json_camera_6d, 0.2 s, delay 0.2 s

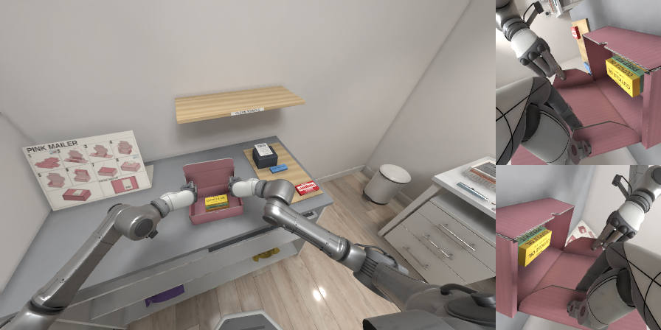R -57 66 704, -34 -34 88, -93 25 -27, 0, tips 17 43 132, 18 58 133, 7 49 68, -11 47 60. L -237 90 672, -15 -38 91, -99 10 -12, 0, tips 16 -36 133, 20 -50 133, 7 -48 70, -11 -45 62. Base. Head -7 42. Camera 682, 0 -74 -68
{"right": {"position": [-0.057, 0.066, 0.704], "rotation": [0.128, 0.908, 0.398, -0.930, 0.249, -0.270], "gripper": 0.000, "thumb": [0.017, 0.043, 0.132], "index": [0.018, 0.058, 0.133], "middle": [0.007, 0.049, 0.068], "ring": [-0.011, 0.047, 0.060]}, "left": {"position": [-0.237, 0.090, 0.672], "rotation": [0.049, 0.918, 0.394, -0.988, 0.103, -0.117], "gripper": 0.000, "thumb": [0.016, -0.036, 0.133], "index": [0.020, -0.050, 0.133], "middle": [0.007, -0.048, 0.070], "ring": [-0.011, -0.045, 0.062]}, "base": [0.000, 0.000, 0.000], "head": [-0.120, 0.739]}

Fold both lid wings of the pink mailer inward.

{"right": {"position": [-0.045, 0.108, 0.711], "rotation": [0.104, 0.913, 0.394, -0.953, 0.205, -0.225], "gripper": 0.000, "thumb": [0.016, 0.055, 0.128], "index": [0.020, 0.045, 0.127], "middle": [0.007, 0.048, 0.068], "ring": [-0.011, 0.046, 0.060]}, "left": {"position": [-0.233, 0.133, 0.675], "rotation": [0.076, 0.916, 0.393, -0.974, 0.152, -0.167], "gripper": 0.000, "thumb": [0.016, -0.051, 0.128], "index": [0.021, -0.038, 0.127], "middle": [0.007, -0.049, 0.067], "ring": [-0.011, -0.046, 0.060]}, "base": [0.000, 0.000, 0.000], "head": [-0.117, 0.740]}
